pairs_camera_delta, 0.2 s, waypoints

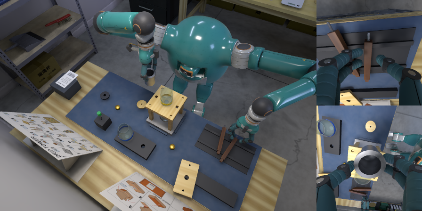R -39 -138 821, 3 53 85, 30 -81 50, 49, tips 0 -33 145, 12 32 146, -12 33 147. L 374 154 913, -9 64 77, 77 54 -36, 24, tips 0 21 146, 12 -20 147, -12 -20 147. Base. Camera 943, -3 -53 -85

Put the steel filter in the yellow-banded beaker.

R: position x=+35 y=+8 z=-35 rotation rx=-0.3 ry=+0.0 rz=+0.0 grip=-15 thumb thumb_x=+0 thumb_y=+22 thumb_z=-7 index index_x=+0 index_y=-18 index_z=-4 middle middle_x=+0 middle_y=-19 middle_z=-4 | L: position x=+0 y=+0 z=+0 grip=+1 thumb thumb_x=+0 thumb_y=+0 thumb_z=+0 index index_x=+0 index_y=+0 index_z=+0 middle middle_x=+0 middle_y=+0 middle_z=+0 | base forward=+0 left=+0 turn_left=+0.0
